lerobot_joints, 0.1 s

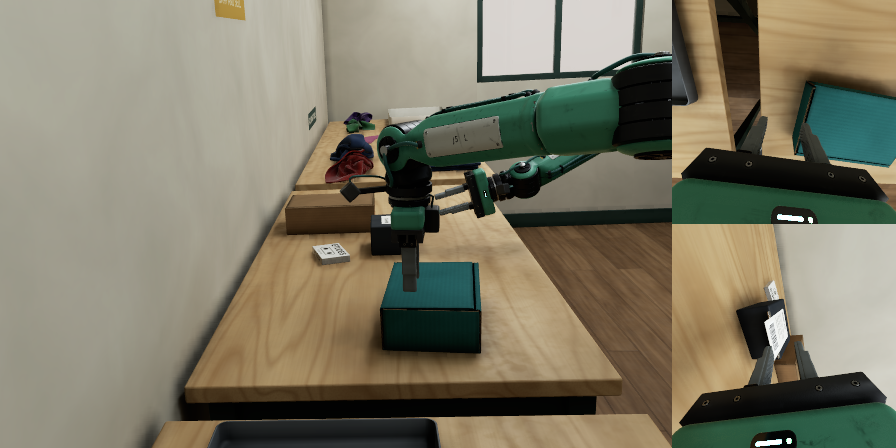R joints 57 73 -83 96 -34 -19 27, 707 -473 911, 96 12 -26, 25 4 97, 31. L joints 98 23 -109 66 103 -78 40, 737 167 952, 0 -1 -100, -1 -100 1, 48. Torso joints 626. Base. Camera 660 1161 1316, 18 -95 -26, -98 -18 -5
{"right_j1.pos": 57.2, "right_j2.pos": 72.6, "right_j3.pos": -82.5, "right_j4.pos": 96.2, "right_j5.pos": -34.1, "right_j6.pos": -19.1, "right_j7.pos": 26.9, "right_grip.pos": 28, "left_j1.pos": 97.7, "left_j2.pos": 23.3, "left_j3.pos": -108.5, "left_j4.pos": 66.0, "left_j5.pos": 103.2, "left_j6.pos": -78.4, "left_j7.pos": 39.9, "left_grip.pos": 44, "t1.pos": 625.8, "forward.pos": 0.0, "left.pos": 0.0, "turn_left.pos": 0.0}

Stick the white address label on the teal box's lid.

{"right_j1.pos": 55.8, "right_j2.pos": 70.4, "right_j3.pos": -82.3, "right_j4.pos": 93.2, "right_j5.pos": -39.0, "right_j6.pos": -19.1, "right_j7.pos": 31.2, "right_grip.pos": 28, "left_j1.pos": 97.7, "left_j2.pos": 23.2, "left_j3.pos": -108.5, "left_j4.pos": 65.9, "left_j5.pos": 103.3, "left_j6.pos": -78.5, "left_j7.pos": 39.8, "left_grip.pos": 44, "t1.pos": 625.1, "forward.pos": 0.0, "left.pos": 0.0, "turn_left.pos": 0.0}
